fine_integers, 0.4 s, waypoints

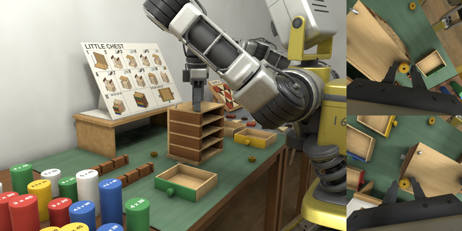R 429 -88 198, 0 0 -100, -62 78 0, 35. L 348 63 198, 0 0 -100, -63 78 0, 35. Base. Camera -141 825 383, 59 -77 -23, -79 -61 0
42934,-8803,19840,10383,-29634,-36,3509,34776,6348,19784,-10475,29604,3,3475,0,0,0

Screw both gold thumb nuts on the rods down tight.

42923,-8800,19849,10381,-29637,-38,9,34781,6341,19784,-10473,29609,-3,0,-1,0,0
